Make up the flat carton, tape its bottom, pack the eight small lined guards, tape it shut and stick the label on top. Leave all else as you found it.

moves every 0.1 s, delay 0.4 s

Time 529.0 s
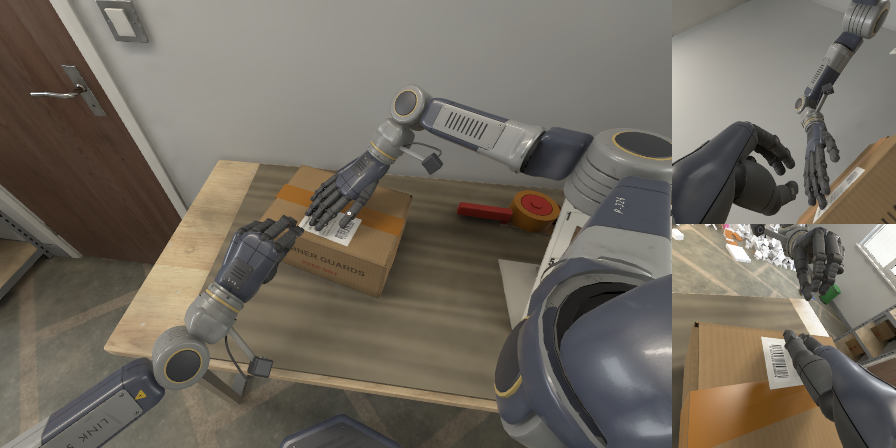C550 R511621354501600502411502454025t555604574i527643597m499645610r483645597l461623585e588563317 L478603325539539583461589477013t515468624i523439625m506439625r490460566l479461559e386605228 E480550

R516504492m501507493 L463501519506502516500
R513511496m499508492 L466503523506502516500
R507513500m498504496 L468506527506502516500e503475520
R503511501m499503497 L469508531506502517500
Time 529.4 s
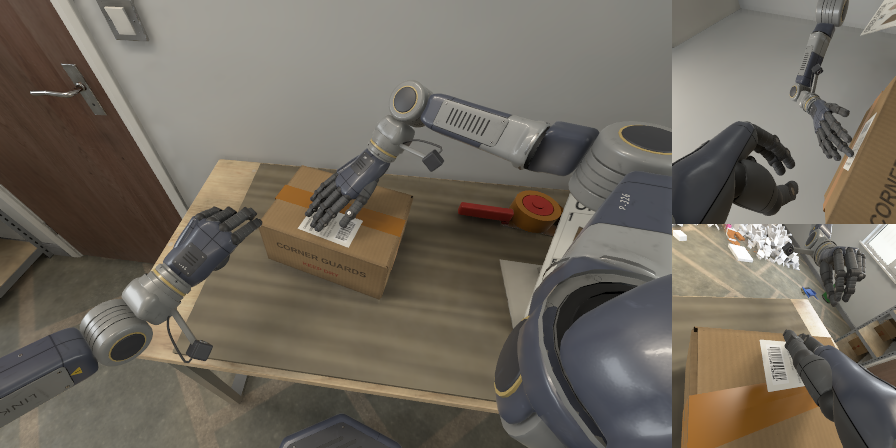C550 R512619351504600502412505454025t555604574i527643597m504644611r483645597l461623585e589559316 L459603330532540586440578486013t515468624i523439625m506439625r490460566l479461559e374577231 E480550

R500505500 L470509533506501517500
R497496498 L470510534506501516500
R496484500 L471510535506502516500
R498471506m500498503e493481505 L472509535506502516500
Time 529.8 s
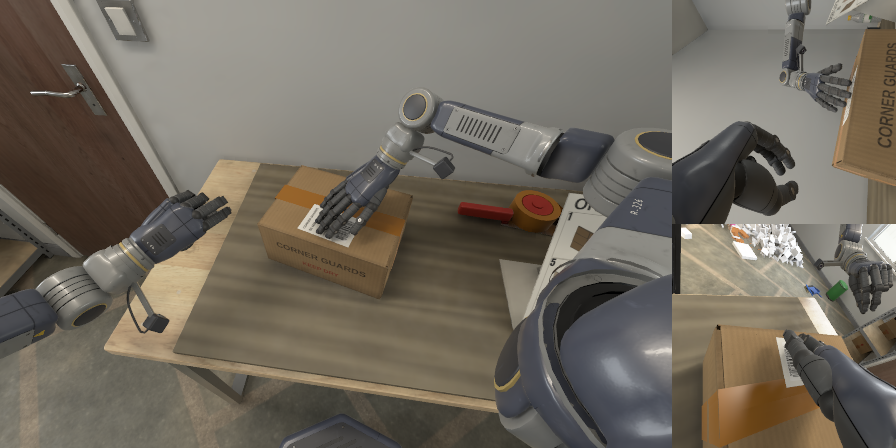C550 R516621350505600503412506454030t555604574i527643597m504653602r483645597l461623585e592561314 L444604339526539588424564494013t515468624i523439625m506439625r490460566l479461559e373560239 E480550

R501462513m500498502e490478507 L472509534506502516500
R505457519m500499501e489481507 L472509534505501516500
R507454524e485480509 L478507527504501513500
R507454525e482481510 L489504513502500507500
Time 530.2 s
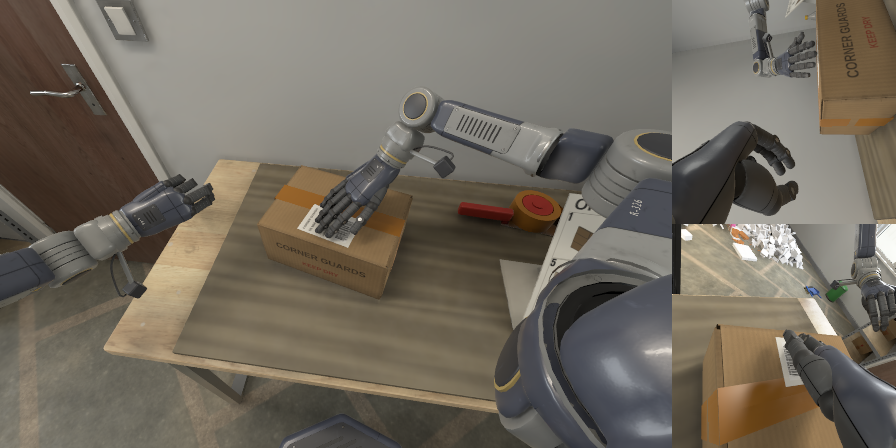C550 R516620350505600503412506453030t555604574i527644597m504655600r483645597l461623585e592560314 L430608356519537591409541502013t515468624i523439625m506439625r490460566l479461559e378554251 E480550

R505463519e483485509
R502481508e489490505
R500495501e495497502
hold
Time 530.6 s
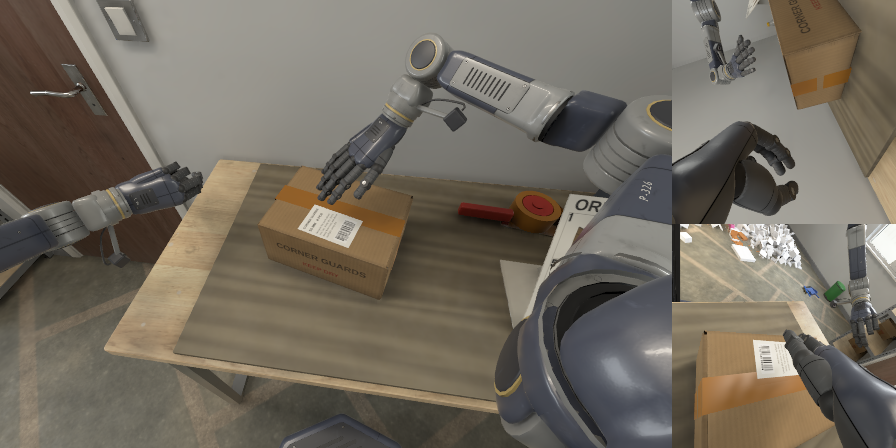C551 R518602358506600503412507453030t555604574i527644597m504653602r483645597l461623585e588551316 L418612370514533593402519508013t515468624i523439625m506439625r490460566l479461559e385555262 E480550

hold
R501500499 L500500499
hold
L501499497
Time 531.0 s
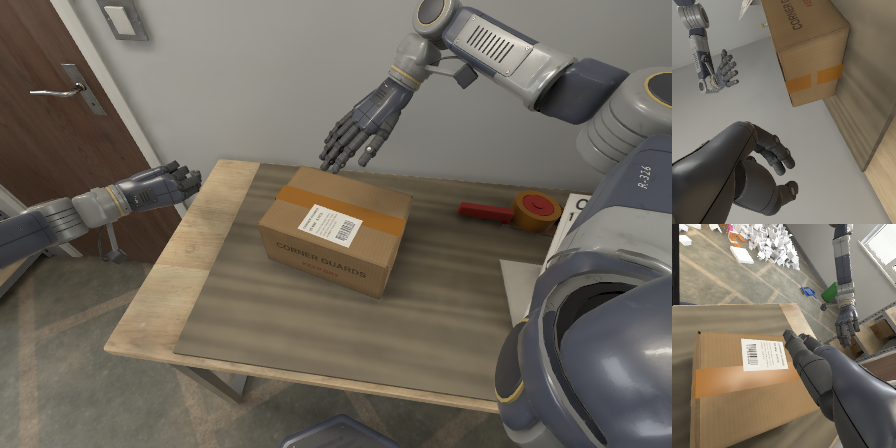C550 R519592364506600503412507453030t555604574i527644597m504653602r483645597l461623585e584546318 L417612371513533594402517507013t515468624i523439625m506439625r490460566l479461559e385555263 E480550

L501498496
L501498497
hold
hold
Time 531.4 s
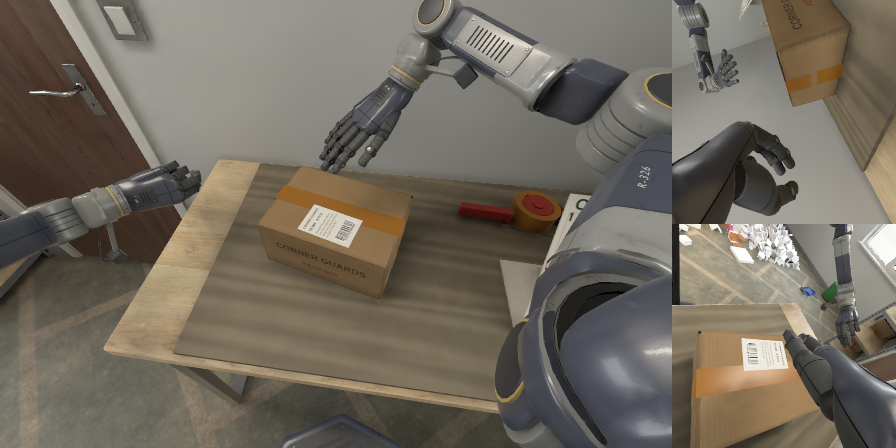C551 R519592364506600503412507453030t555604574i527644597m504653602r483645597l461623585e584546318 L417612371513533594402517507013t515468624i523439625m506439625r490460566l479461559e385555262 E480550

R504517490500499500500 L500499498
R508534480500497500500
R510540476e519520490
R509539477500498501500e517516489 L501499499
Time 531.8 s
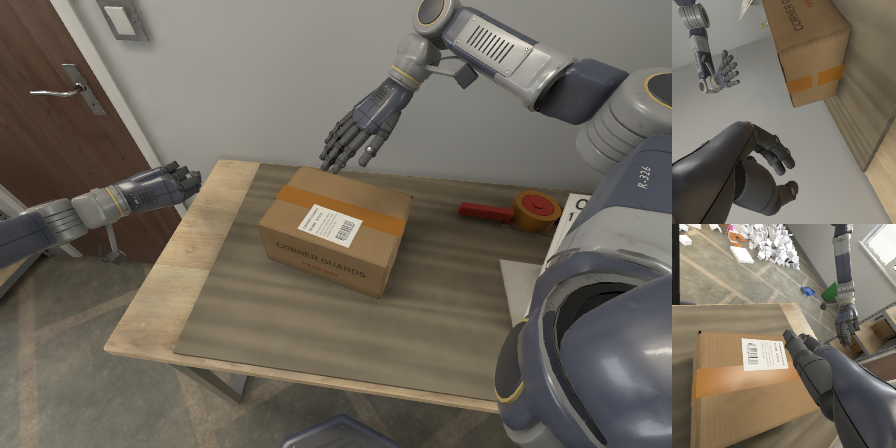C551 R519592364506600503412507453030t555604574i527644597m504653602r483645597l461623585e584546318 L417612371513533594402517507013t515468624i523439625m506439625r490460566l479461559e385555262 E480550

R507536481500498501500
R505531486500498500500
R503526493
R502521498
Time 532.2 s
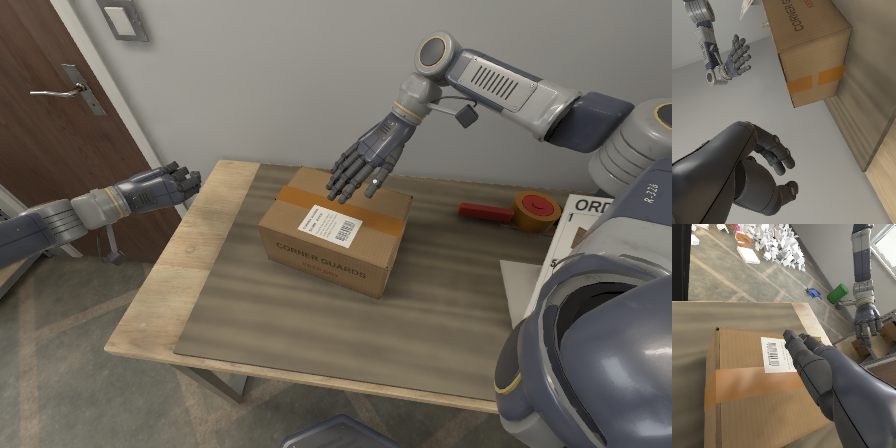C551 R523606356506600503413507451030t555604574i527644597m504653602r483645597l461623585e590553315 L417612370513533594402517507013t515468624i523439625m506439625r490460566l479461559e385555262 E480550

R503517501e498506502
R505514501e498505501 Le501502501
R505513502e499508500
R505515502m501495506r500499501e498508501
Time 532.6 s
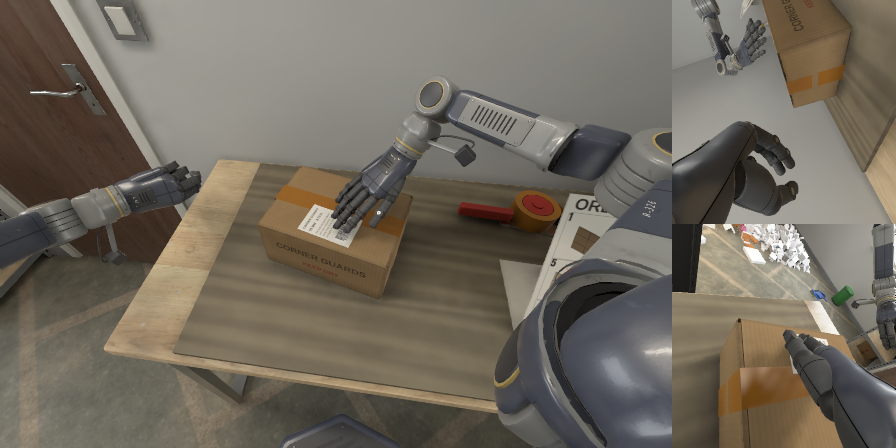C551 R525619352506600503414507449030t555604574i527644597m504653602r483645597l461623585e595559312 L417612371513533594402517507013t515468624i523439625m506439625r490460566l479461559e385555262 E480550

R504513501r500498503e497502503
Rm501493508r500496505e497500503
Ri500496505m501492510
Ri500495506m501491511r500496505
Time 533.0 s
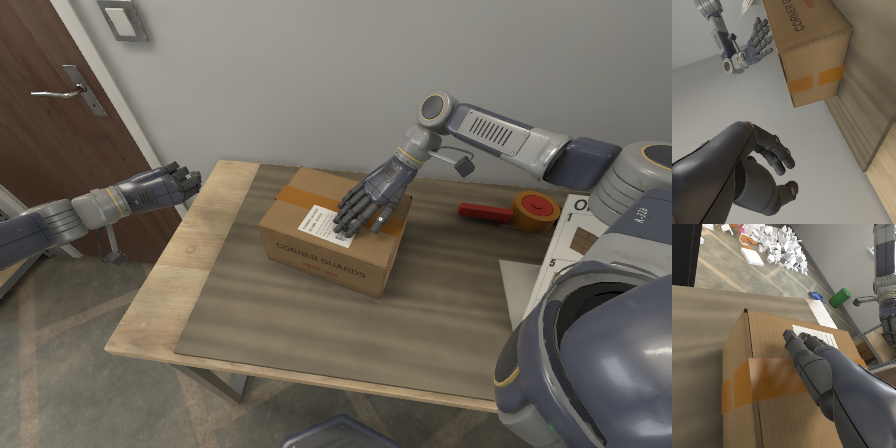C550 R526625353503600502414504449034t555604574i527646594m504659595r482647594l461623585e595564312 L417613371513533594402517507013t515468624i523439625m506439625r490460566l479461559e385556262 E480550

R503506500i500495506m500491512r499495506
R501498499i500494507m500490513r499494507
R498489498i500493508m501489514r500493508
R496482497m501489513r500493507
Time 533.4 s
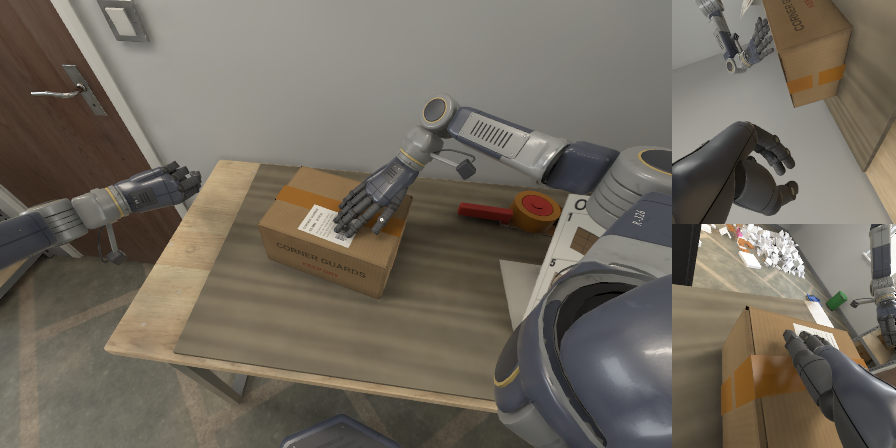C550 R526625353500600501414501449035t555604574i527647592m504660593r483649593l461623585e595565311 L417612371513533594402517507013t515468624i523439625m506439625r490460566l479461559e385555263 E480550

R497477497m501488513r500496504e497481503 Le501500501
R500468503i500502498m500494506r500502498e495478504
R504460511i500503497m500504496r500504496e492480506
R507457516i500503497m499507493r500504496e490481507
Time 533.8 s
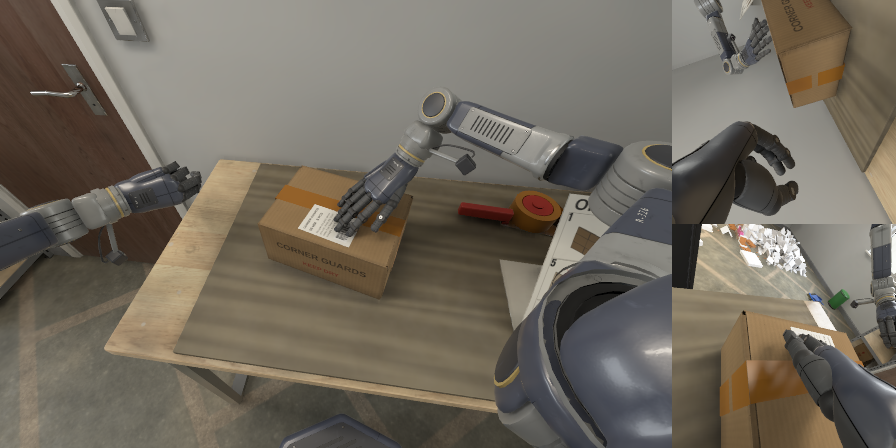C550 R525622353503600502414504449029t555604574i527641599m505654601r482643600l461623585e595563311 L417612371513533594402517507013t515468624i523439625m506439625r490460566l479461559e385555262 E480550

R508458517m499506493e489479506
R507458516e487480507
R507460515e486487508
R504475509m500501499e490495506
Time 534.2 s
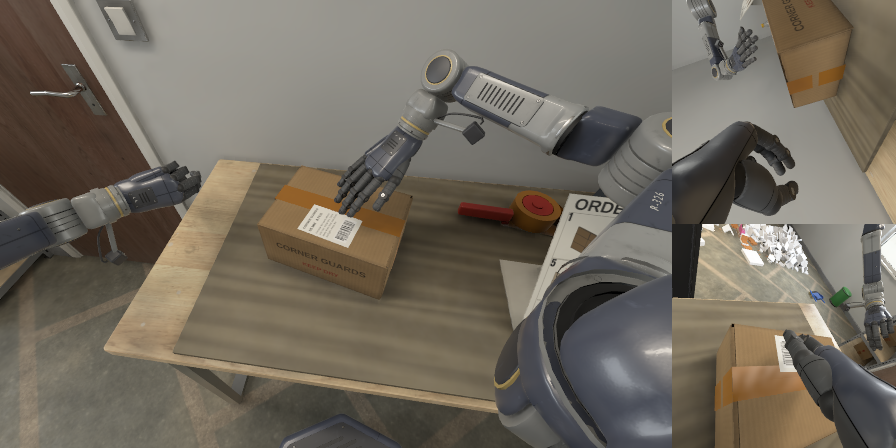C550 R526610355505600503414506449025t555604574i527642599m505647609r482643599l461623585e594555312 L417612371513533594402517507013t515468624i523439625m506439625r490460566l479461559e385555262 E480550

hold
R500499499
hold
hold
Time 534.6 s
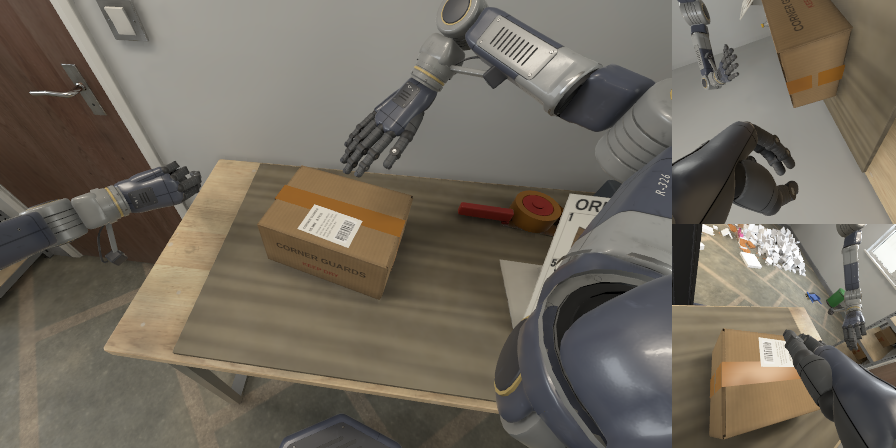C551 R529590363505600503414506449029t555604574i527643597m504653602r482645597l461623585e589547315 L417612371513533594402517507013t515468624i523439625m506439625r490460566l479461559e385555262 E480550

Lt500505501i501493502m500497501r500500501
Lt500518503i500479504m500486503r500502512l500501504
Lt500533501i499467501m499471502r499492537l500500525
Lt500537497i497467497m498467500r495456553l497477546
Lt500527496i497477495m498470497r498432539l492441538
Lm499482497l491437515
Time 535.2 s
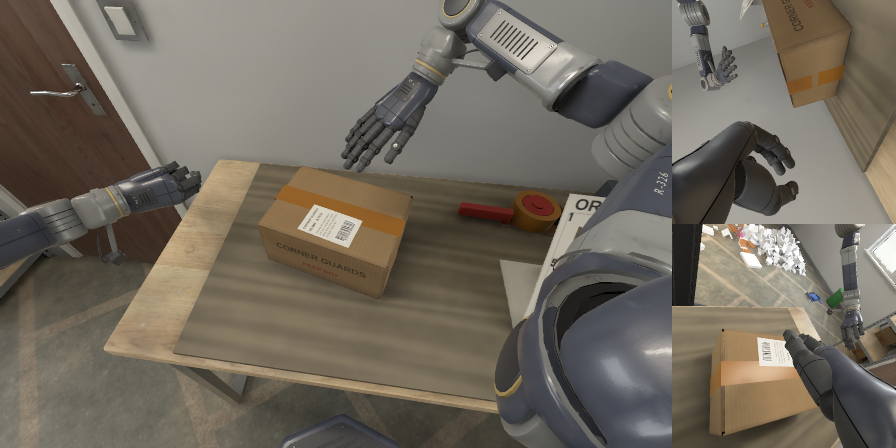C551 R529589363506600503414507449029t555604574i527643597m504653602r482645597l461623585e588547315 L417612370513533594402517507015t515468624i524437626m506439625r490460567l479461560e385555262 E480550

Lr501478499l496460496
Li500498500r500493498
Lm500499500l501496498
hold
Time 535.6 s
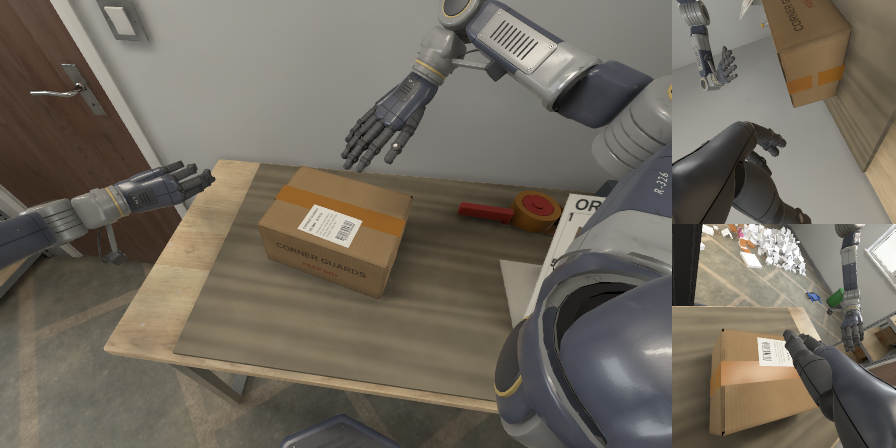C551 R529589363506600503414507449029t555604574i527643597m504653602r482645597l461623585e588547315 L417612371513533594402517507092t515507624i522399625m504402627r487421623l476437607e385555262 E480550

hold
hold
hold
hold
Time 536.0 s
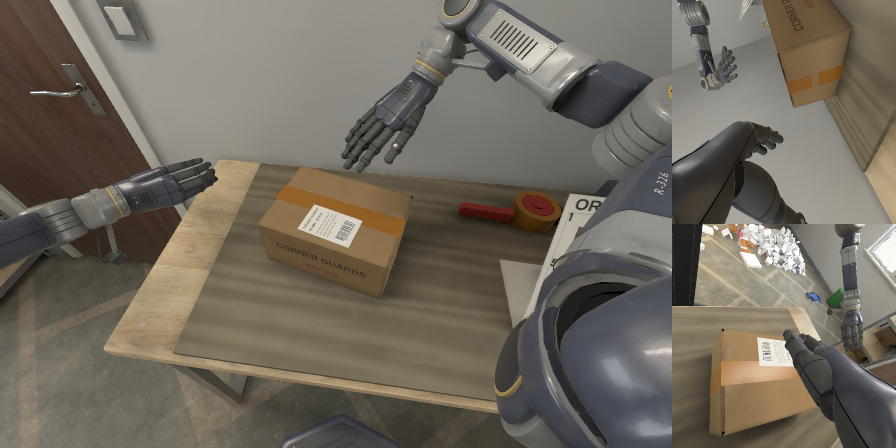C551 R529589363506600503414507449029t555604574i527643597m504653602r482645597l461623585e588547315 L417612370513533594402517507096t515512623i521394624m504394625r487394622l472398603e385555262 E480550

hold
hold
hold
hold
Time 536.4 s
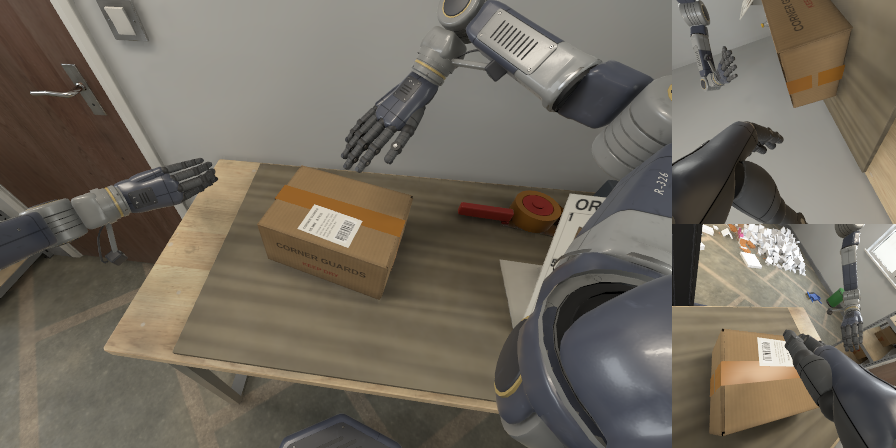C551 R529589363506600503414507449029t555604574i527643597m504653602r482645597l461623585e588547315 L417612370513533594402517507096t515512623i521394624m504394625r487394622l472396602e385555262 E480550

hold
hold
hold
hold
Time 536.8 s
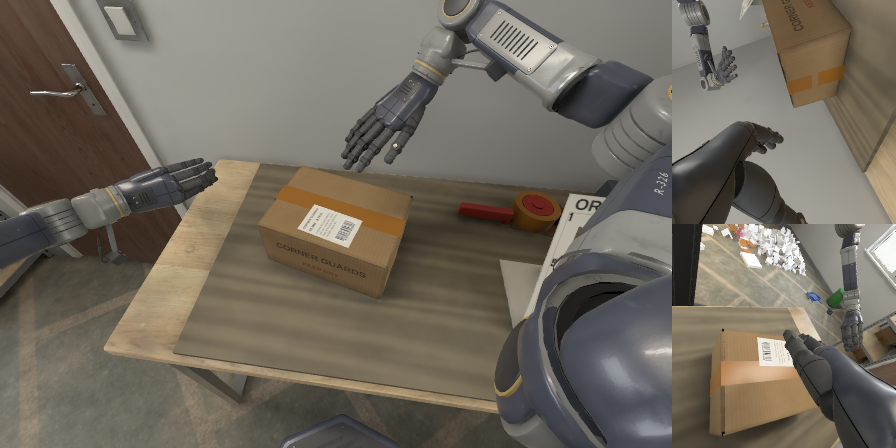C551 R529589363506600503414507449029t555604574i527643597m504653602r482645597l461623585e588547315 L417612370513533594402517507096t515512623i521394624m504394625r487394622l472396602e385555262 E480550

done
